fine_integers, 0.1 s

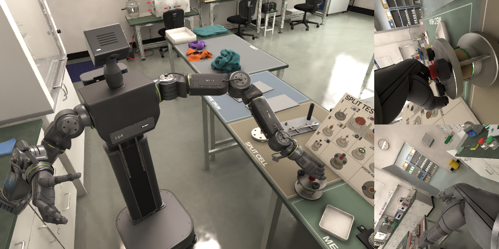R 476 -271 409, 69 73 4, 71 -65 -27, 81, tips 13 -10 103, 18 89 104, 3 90 105, -11 90 102, -24 88 86. L 644 537 88, 34 75 -57, -91 41 0, 20, tips 13 -18 104, 13 -63 105, 5 -37 55, -8 -35 48, -19 -34 43. Base. Camera 936 -198 852, -70 39 -60, 54 84 -8
47576,-27135,40882,-17060,-4723,-15851,8060,1253,-1035,10329,1775,8899,10427,330,8963,10528,-1055,8990,10218,-2366,8785,8576,64435,53655,8787,-12233,18914,6372,1999,1345,-1760,10441,1290,-6301,10542,521,-3738,5466,-849,-3480,4831,-1851,-3424,4344,0,0,0

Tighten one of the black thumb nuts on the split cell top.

47556,-27125,40893,-17049,-4726,-15861,8060,1252,-1034,10329,1776,8898,10428,330,8961,10529,-1056,8989,10218,-2366,8784,8577,64402,53631,8801,-12251,18895,6379,2036,1245,-1660,10441,1294,-6253,10541,521,-3638,6066,-849,-3380,5131,-1837,-3379,4688,24,12,2
